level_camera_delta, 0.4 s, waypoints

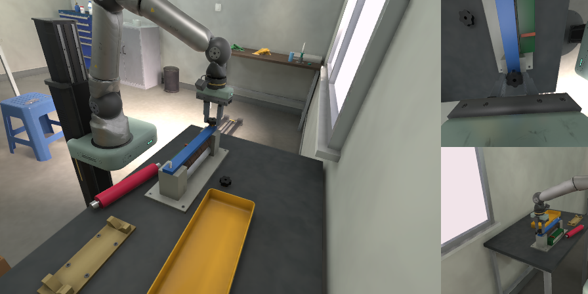R 5 336 702, 0 100 0, -91 0 41, 35. Camera 1270, 5 53 85, 100 -10 0

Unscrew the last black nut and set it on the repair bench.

R500499500499399500490
